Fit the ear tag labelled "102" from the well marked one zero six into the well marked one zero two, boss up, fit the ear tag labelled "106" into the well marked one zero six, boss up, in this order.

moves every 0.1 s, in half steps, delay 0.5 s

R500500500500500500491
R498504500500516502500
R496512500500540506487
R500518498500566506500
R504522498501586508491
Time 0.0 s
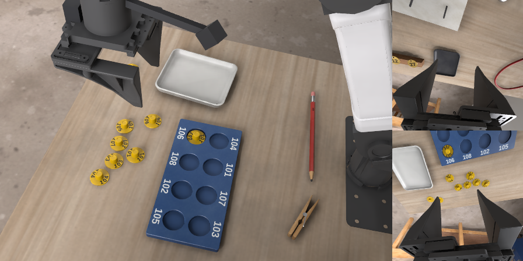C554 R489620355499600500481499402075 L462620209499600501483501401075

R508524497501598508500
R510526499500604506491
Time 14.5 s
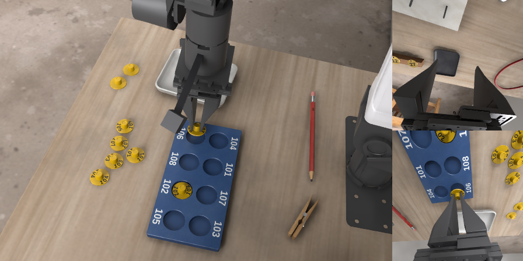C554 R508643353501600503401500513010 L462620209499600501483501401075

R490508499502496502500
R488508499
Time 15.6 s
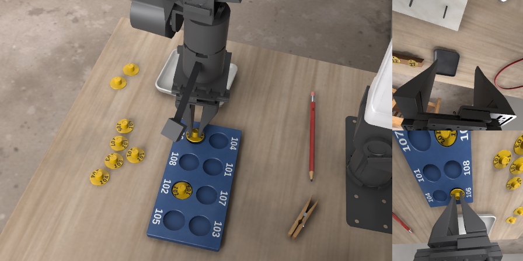C554 R507645352500600503401500511010 L462620209499600501483501401075

hold
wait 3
R496500498
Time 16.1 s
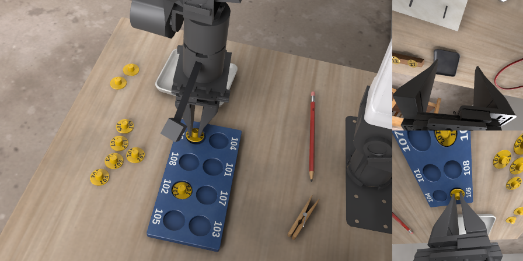C554 R507645352500600503401500511010 L462620209499600501483501401075

R496500494502496502500
hold
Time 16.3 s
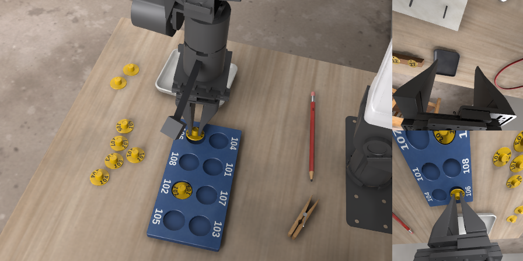C554 R507645353500600503401499512010 L462620209499600501483501401075

hold
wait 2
R500502504500500500500
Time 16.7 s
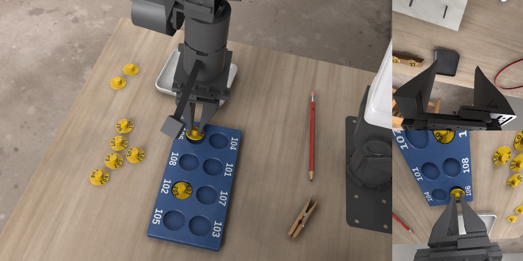C554 R507645353500600503401499512010 L462620209499600501483501401075

R502506506500502498500
R504510506500502496500
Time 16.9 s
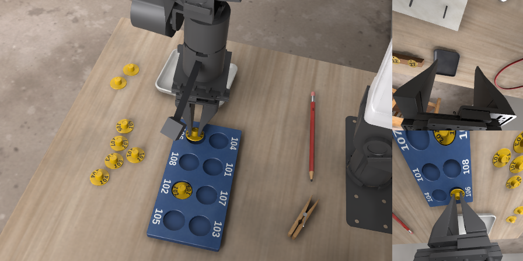C554 R507645352500600503401499511010 L462620209499600501483501401075

R504512504500500494500
R504514502
R502514502500500496500
hold
R498508504500500498500
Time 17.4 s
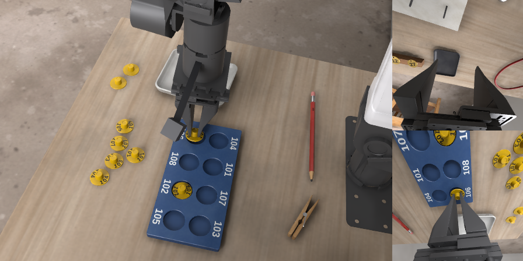C554 R507645352500600503401499511010 L462620209499600501483501401075

hold
hold
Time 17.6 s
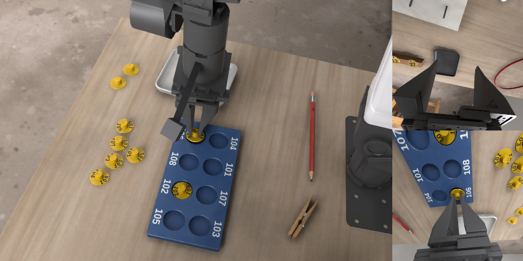C554 R507646353501600503401500512010 L462620209499600501483501401075

R498508502
R500510502502498498510
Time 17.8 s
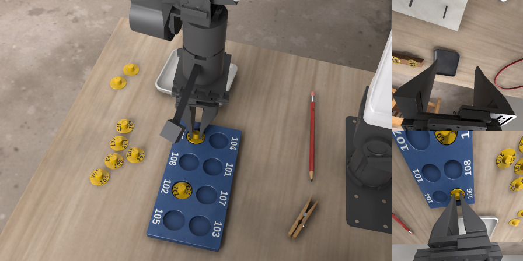C554 R508647352502600503401502512010 L462620209499600501483501401075

R500510502502498498506
hold
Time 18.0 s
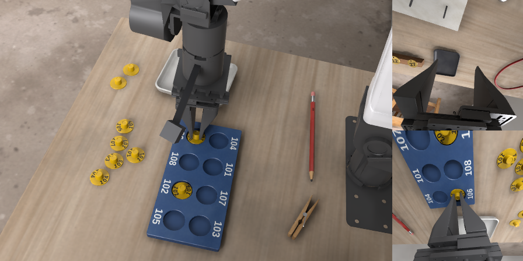C554 R508647352503600502401502512010 L462620209499600501483501401075

hold
R500504504502500500500
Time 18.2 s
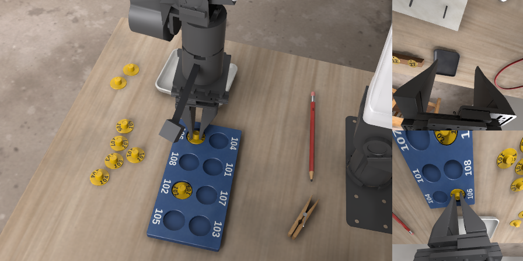C554 R508647352503600502401503512010 L462620209499600501483501401075

R500492504502500504500
R504478504502500506500
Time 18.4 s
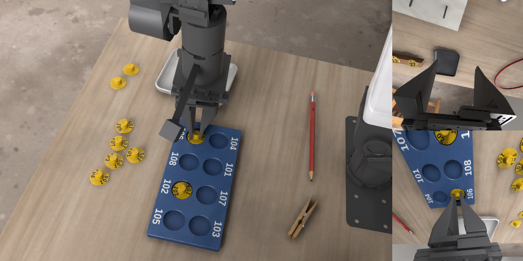C554 R508647352503600502401503512015 L462620209499600501483501401075

R518458497500500498500
R529440490497500490519
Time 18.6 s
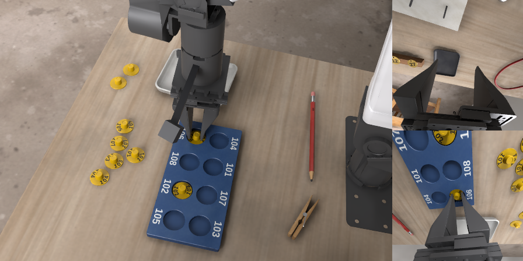C554 R508647352503600502401503512016 L462620209499600501483501401075

R515422487
R489410489497502490519
R457410491498502494500
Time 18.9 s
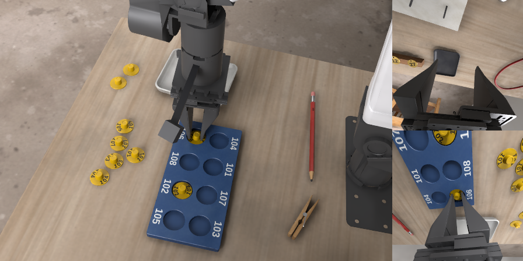C554 R508647352503600502401503512016 L462620209499600501483501401075

R437420490498502496513
R433438493498504496500
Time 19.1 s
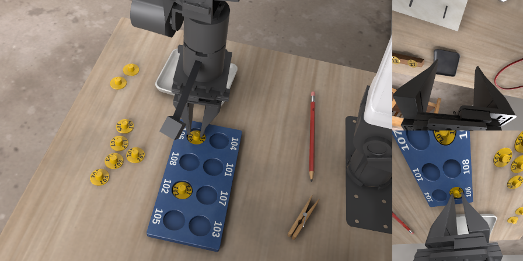C554 R507644353501600502401500512018 L462620209499600501483501401075

R437452492498504498513
R454466495498504498500
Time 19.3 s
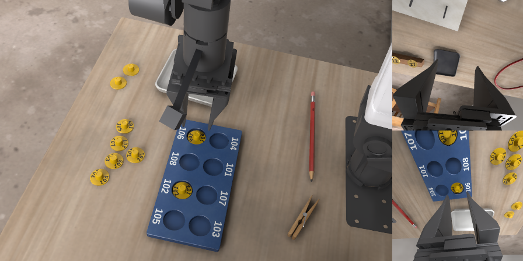C554 R507638352502600502401501511046 L462620209499600501483501401075

R468476496498502498500
R484486497
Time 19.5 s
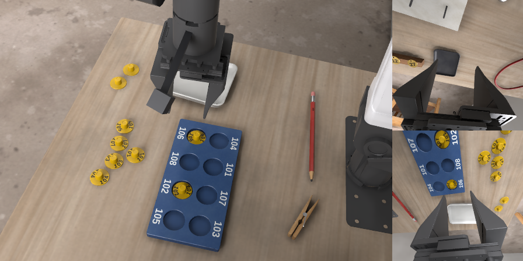C554 R502631352500600502401500511059 L462620209499600501483501401075

hold
hold
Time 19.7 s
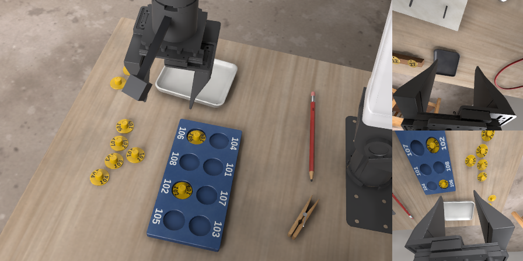C554 R495626352499600503401499511072 L462620209499600501483501401075

R504500496
R504500496498502498500
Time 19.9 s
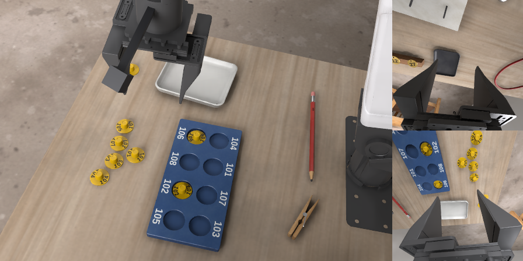C554 R491623352498600503401498511075 L462620209499600501483501401075

R502500496
hold
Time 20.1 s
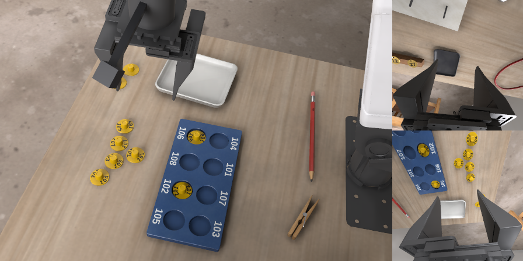C554 R489622352498600503401498511075 L462620209499600501483501401075

hold
hold
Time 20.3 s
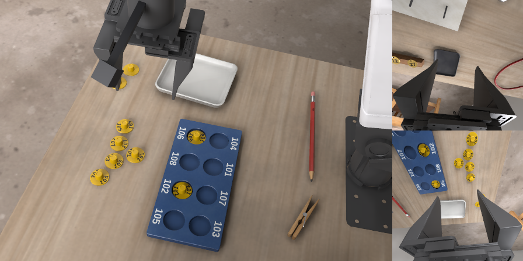C554 R489622352499600503401498511075 L462620209499600501483501401075

hold
hold
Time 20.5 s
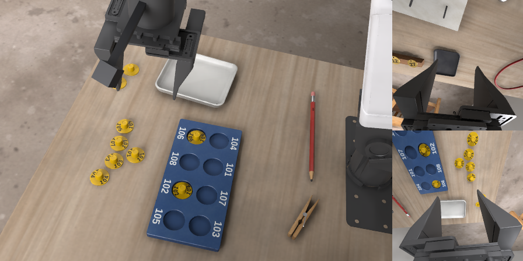C554 R489622352499600503401499511075 L462620209499600501483501401075

hold
hold
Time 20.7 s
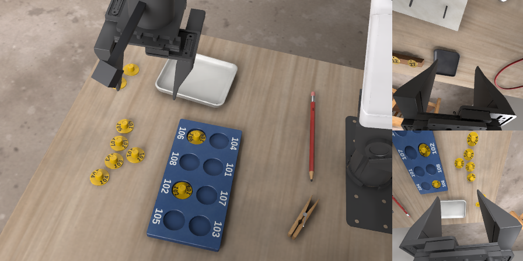C554 R489622352499600503401499511075 L462620209499600501483501401075

hold
hold
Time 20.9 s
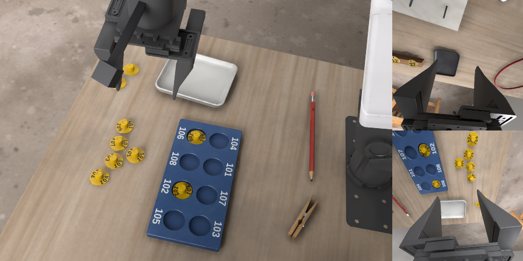C554 R489622352499600503401499511075 L462620209499600501483501401075

hold
hold
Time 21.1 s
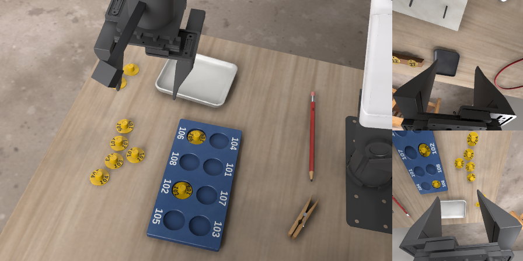C554 R489622352499600503401499511075 L462620209499600501483501401075

done
